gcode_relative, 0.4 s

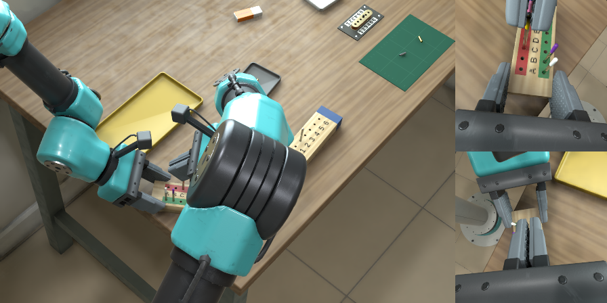R 582 28 889, -32 63 -71, 89 45 -1, 3. L 551 58 826, 37 -73 -57, -89 -45 -1, 50. Camera -20 -405 2002, 50 28 -82, 55 -83 5

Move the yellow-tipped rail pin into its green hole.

T1 G91 G1 X-11.0 Y-6.2 Z17.1 A0.0 B0.0 C0.0 S0.4
T2 G91 G1 X0.0 Y0.0 Z0.0 A0.0 B0.0 C0.0 S39.9
